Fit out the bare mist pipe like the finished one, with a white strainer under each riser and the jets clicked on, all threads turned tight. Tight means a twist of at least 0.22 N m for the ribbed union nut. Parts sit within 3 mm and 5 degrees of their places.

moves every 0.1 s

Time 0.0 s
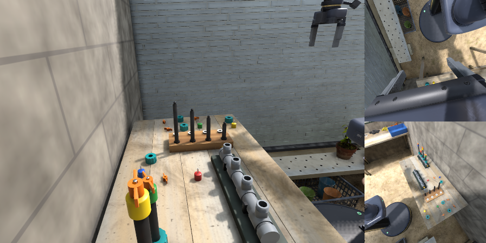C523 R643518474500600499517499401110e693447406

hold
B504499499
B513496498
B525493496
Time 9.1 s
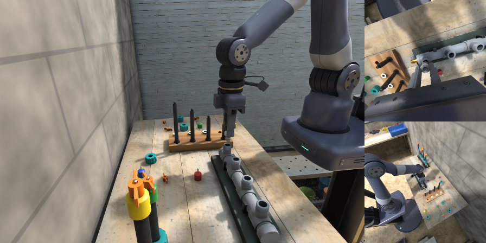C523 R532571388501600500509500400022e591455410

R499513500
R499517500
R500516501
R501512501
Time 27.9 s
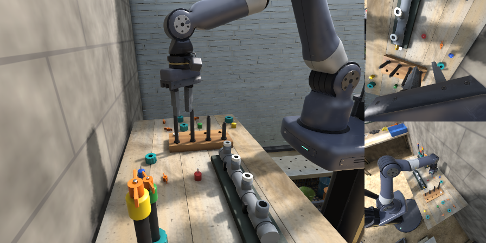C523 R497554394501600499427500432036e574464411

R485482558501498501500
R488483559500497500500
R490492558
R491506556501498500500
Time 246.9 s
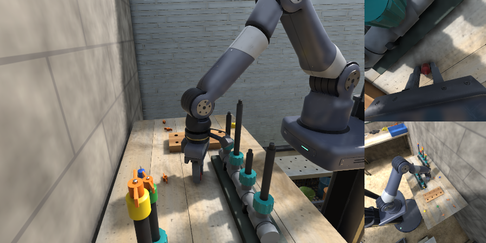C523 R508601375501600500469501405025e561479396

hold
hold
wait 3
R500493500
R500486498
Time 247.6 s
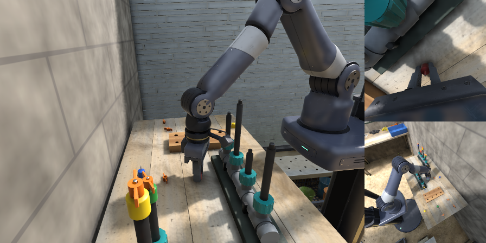C523 R508600375501600501469501405021e562479396

R502476490499501501500
R503468480500502500500
R504462469500503500500
R505461461500503500500
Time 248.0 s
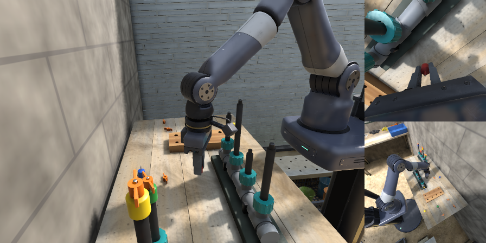C523 R508588366501600500467501406021e567474394

R511459460500504500500
R517459465500504500500
R526457474499504500500
R533458483499504500500
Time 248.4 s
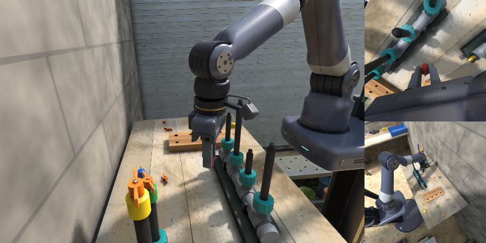C523 R515570351500600501461501408021e577468391

R538462492500504500500
R539468498500503499500
R536479501500502499500
R530491501
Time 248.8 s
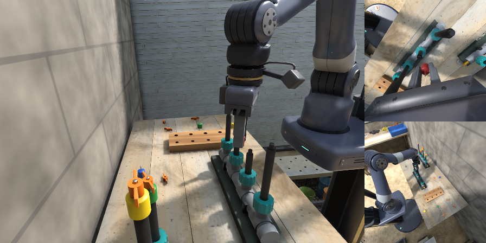C523 R530556348500600500457500410021e590459395

R518501501500501500500
R508506501
R502505501
hold
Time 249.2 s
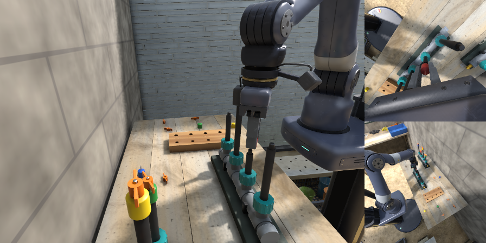C523 R535558347500600501456501410021e593458395

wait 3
R500500501
R500502501
R500504501
R500505501
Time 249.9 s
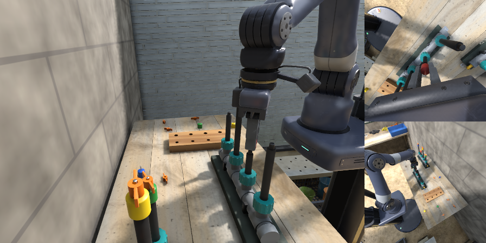C523 R535559347500600500456500410021e592458395

R501504501
R501504501
R500505501
R500505501
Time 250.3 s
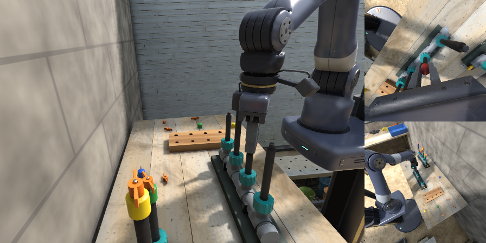C523 R535561347500600500456500410021e592459394

R500506501
R501504501
R501504501
R501506501
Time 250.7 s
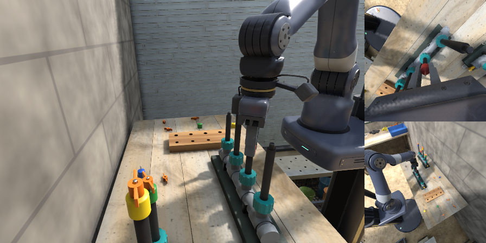C523 R535562347500600500456500410021e591459394

R500508501
R500510501
R500512501
R500500500
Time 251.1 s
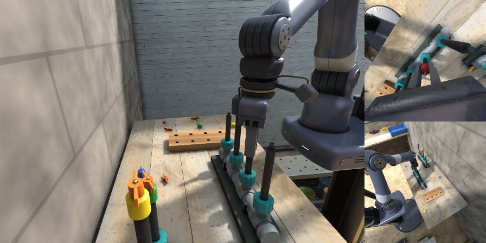C523 R535563348500600500456500410022e591459393

hold
hold
R500498501
hold
hold
R501498501
R501497501
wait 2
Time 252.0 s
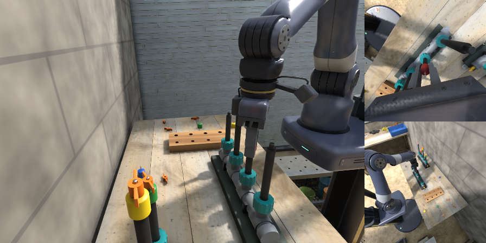C523 R535563348500600500456500410021e591459394

R501499501
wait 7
R501499501500500500515
hold
hold
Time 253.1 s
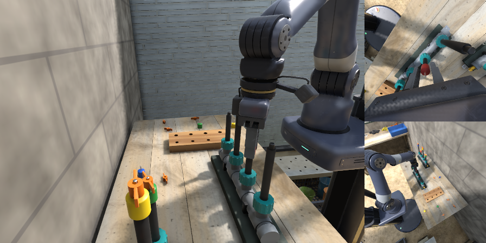C523 R535563347500600500456500410034e591459394

hold
R500498501
R500491501
R500483501500501499500
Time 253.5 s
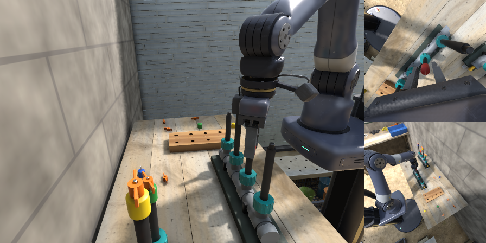C523 R535561347500600500456500410036e592459394

R500475502
R498471503500502500491
R489474506500504500500
R478483511500506500500
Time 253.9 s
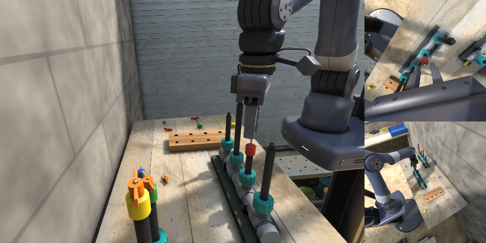C523 R533550348500600500453501412027e594457397

R466500517500510500500
R457515521500514500500
R454525523500517500500
R454529523499518500500
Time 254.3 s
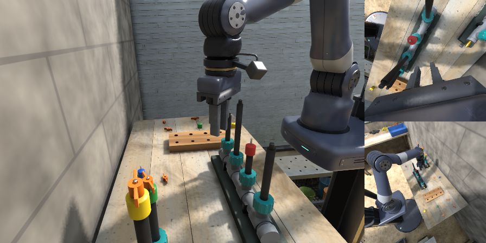C523 R516555357501600500437501423027e583462397

R455530522499519500500
R456531522500520501500
R457533521500520501500
R459535520500519501500
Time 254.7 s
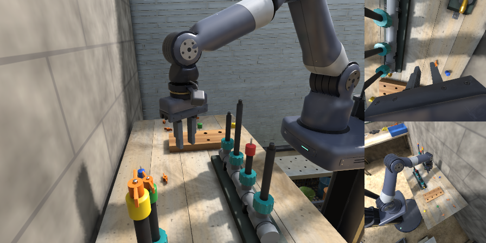C523 R497569367501600499417501444027e567473397

R465539518500517500500
R471541515500514501500
R480538510500511501500
R490531506500508501500
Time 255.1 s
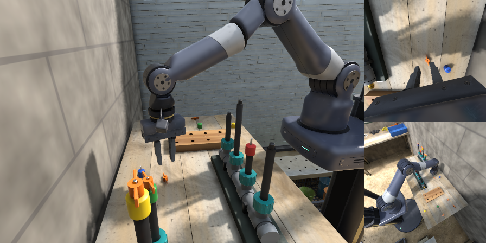C523 R484587374501600499407501464027e555486398

R496522503
R499512502500502500500
R500505501
hold
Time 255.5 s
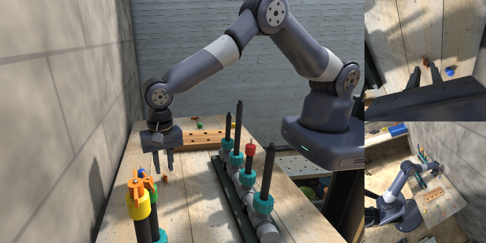C523 R483594374501600500405501468027e552491398

hold
R501500500
R501505500
R501510500500499501500
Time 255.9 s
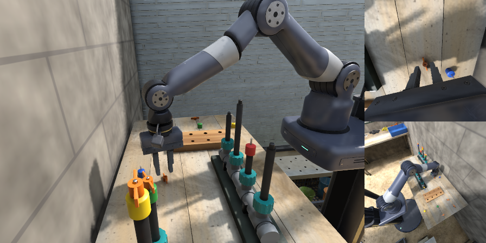C523 R483595374501600500405501468027e552491397

R501514501
R501515501
R501512501
R501507501
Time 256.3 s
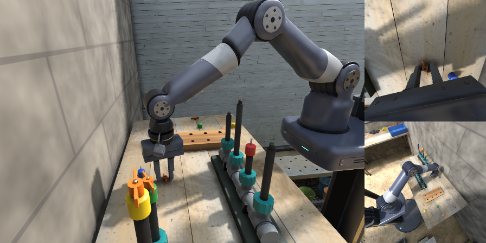C523 R483601374500600500405500467027e550494397

R501503501
hold
hold
R501499500500500500481
hold
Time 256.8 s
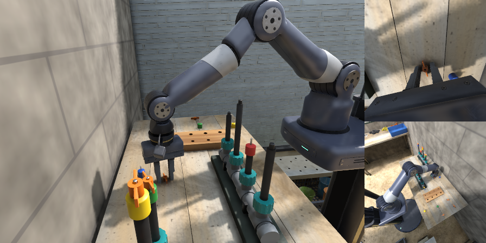C523 R483602374500600500405500467027e550494397

hold
hold
hold
hold
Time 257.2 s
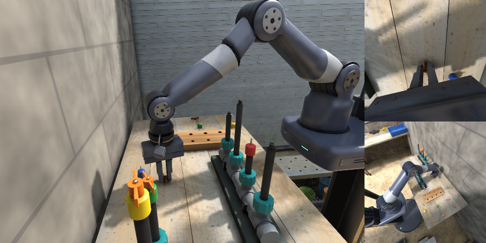C523 R483602374500600500405500467014e550494397

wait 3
R500499501500500500504
hold
R501499501
hold
hold
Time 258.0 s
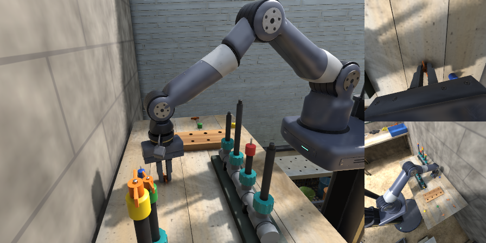C523 R483602374501600500405500467013e550495397

hold
R501492501
R501483501
R504470499500501500500
R509458497500503500500
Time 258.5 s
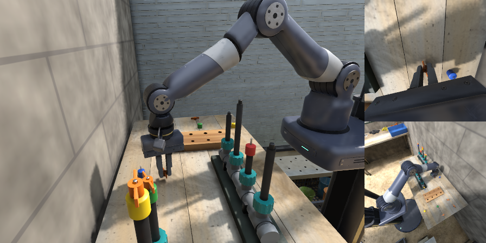C523 R484595374501600500405500468013e552491397

R518451492500504500500
R527450489500504500500
R534455485500505500500
R539459483500506500500
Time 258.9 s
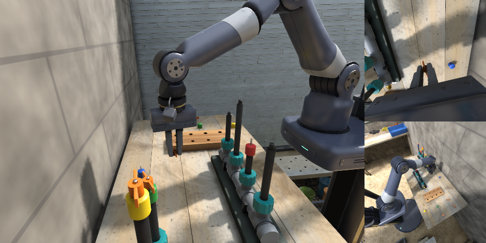C523 R494574369500600500403500474013e564476397

R543464480500506499500
R546467480500506499500
R545469481500505499500
R544470481500505500500
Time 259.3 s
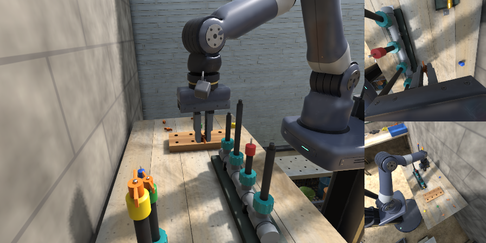C523 R512560359500600500401500483013e579464396

R544472480500505500500
R544474481500504499500
R539483484500503499500
R532493487499503500500
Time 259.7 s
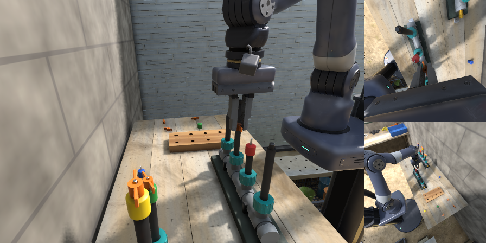C523 R530549350500600501401500489013e593457397

R518503492
R508507497
R502506500500500499500
hold
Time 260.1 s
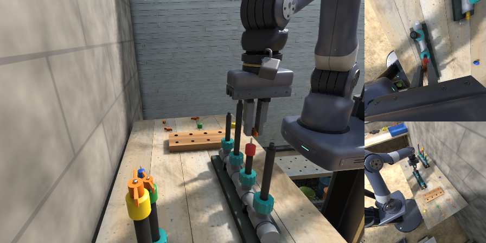C523 R535551347500600500400500491013e595457397

hold
hold
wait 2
R501501501500501500500
R501503501
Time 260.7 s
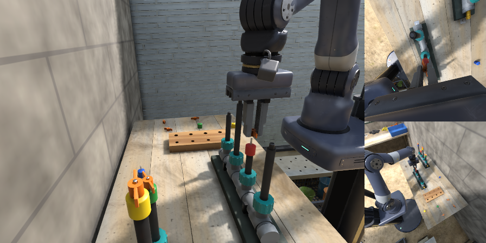C523 R535552347501600500400501491013e594457397

R500504501
R500504501
R500504501
R501504501
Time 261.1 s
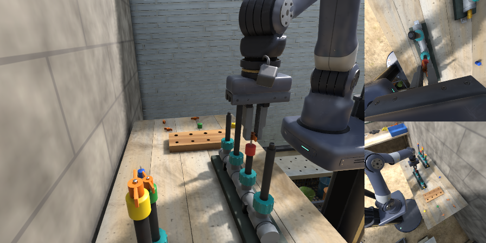C523 R535554347501600500400501491013e594457396

R501504501
R500504501
R500505501
R501504501
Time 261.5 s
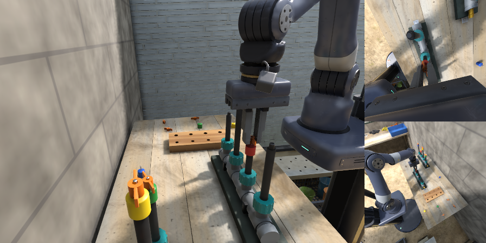C523 R535556347501600500400501491013e593458395

R501504501
R500504501
R500502501
hold
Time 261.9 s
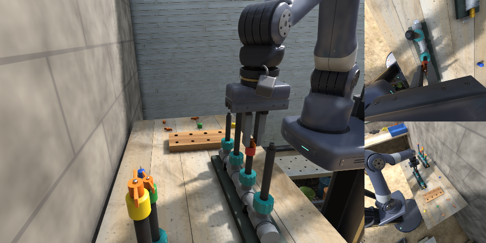C523 R535558347501600500400501491013e592458395

hold
R501499501500500500514
hold
hold
hold
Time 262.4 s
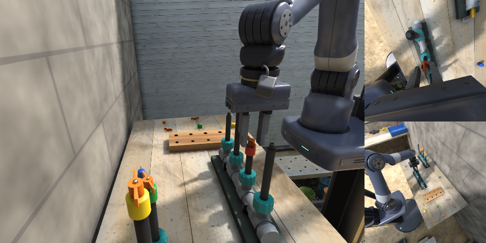C523 R535558347501600500400501491027e593458395

R500496501
R500489501
R500477501500500500509
R501463501
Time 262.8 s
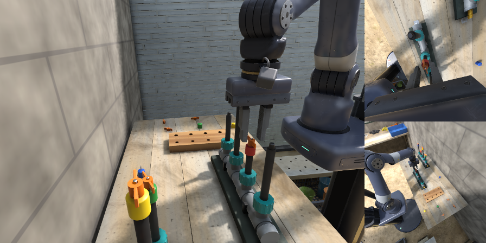C523 R535553347501600500400501491029e594457396

R500451504
R499444509
R497451521
R494468535
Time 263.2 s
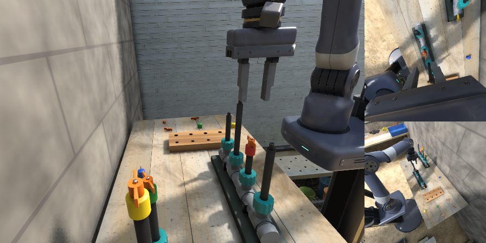C523 R534531351500600500400501491036e600453402

R491492547
R490512553
R490525557
R491531556
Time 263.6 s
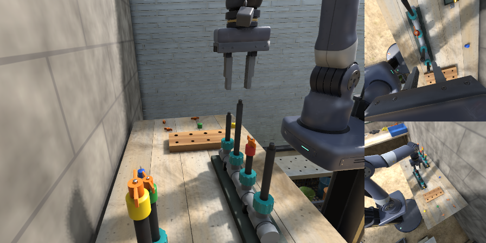C523 R531534373501600500400501491036e603451411

R490532556
R490533556
R490532555
R491532555
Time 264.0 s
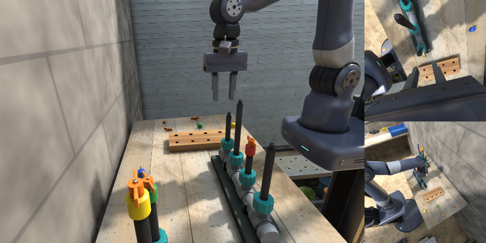C523 R527548397501600500400501491036e601451416

R490532555
R490532555
R490532555
R490532555
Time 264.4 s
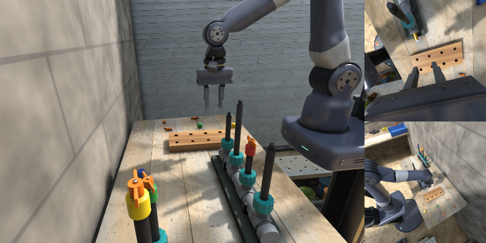C523 R524562421501600499400501491036e593453422

R490532554
R490532555
R489532555
R489531553
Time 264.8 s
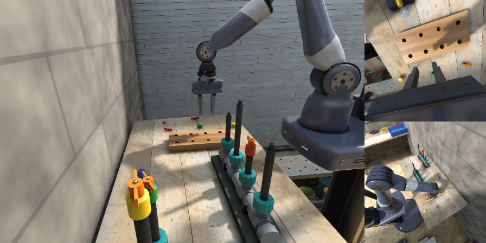C523 R521576445501600499400501491036e581459432

R490529549
R493524542
R494518531
R496511520
